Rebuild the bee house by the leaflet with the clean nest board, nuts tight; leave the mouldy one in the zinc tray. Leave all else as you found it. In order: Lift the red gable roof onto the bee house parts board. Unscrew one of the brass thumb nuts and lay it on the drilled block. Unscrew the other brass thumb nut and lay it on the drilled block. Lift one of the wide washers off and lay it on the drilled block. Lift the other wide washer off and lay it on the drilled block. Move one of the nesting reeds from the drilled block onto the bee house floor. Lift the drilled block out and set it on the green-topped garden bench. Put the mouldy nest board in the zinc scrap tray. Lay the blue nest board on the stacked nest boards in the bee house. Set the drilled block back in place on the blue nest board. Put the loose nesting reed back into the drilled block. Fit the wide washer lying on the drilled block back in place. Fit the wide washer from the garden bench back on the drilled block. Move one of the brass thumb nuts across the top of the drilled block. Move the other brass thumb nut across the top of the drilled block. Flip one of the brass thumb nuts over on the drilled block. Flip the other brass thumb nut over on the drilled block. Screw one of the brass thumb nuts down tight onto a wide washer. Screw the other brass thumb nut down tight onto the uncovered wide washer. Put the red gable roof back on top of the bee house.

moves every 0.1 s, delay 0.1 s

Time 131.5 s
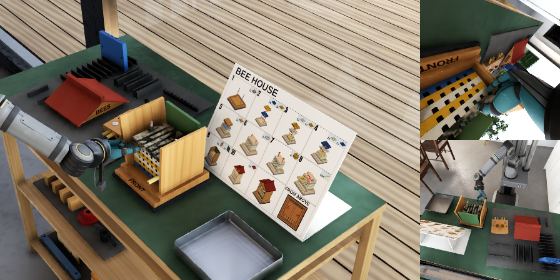C538 R457753572587523544451531581020t513517604i513562605m505537562e361692539

R502500501
R501500501
Ri499500500
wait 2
R501497501
R501495501
R501493500
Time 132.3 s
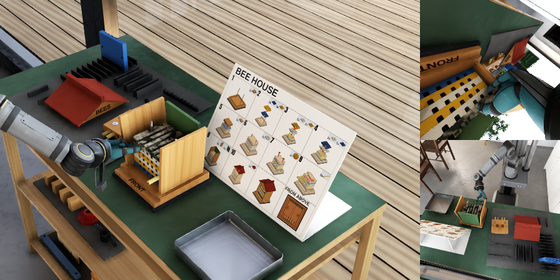C538 R457753572587523544451531581019t513517604i513561605m505537562e361693539

R501493500
R501493500i500501500
R500493500
R500493500
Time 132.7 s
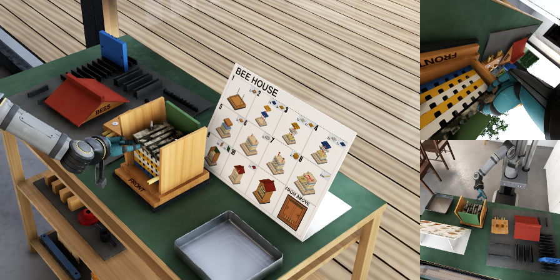C538 R457750572587523544451531581020t513517604i513562605m505537562e361692538

R500493500
R501493501
R501494501
hold
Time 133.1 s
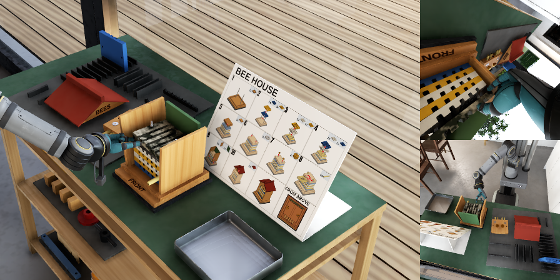C538 R457748572587523544451531581020t513517604i513562605m505537562e360691538

Ri499500500
hold
hold
R501500501502501499500i499499500
R501501501503501497500
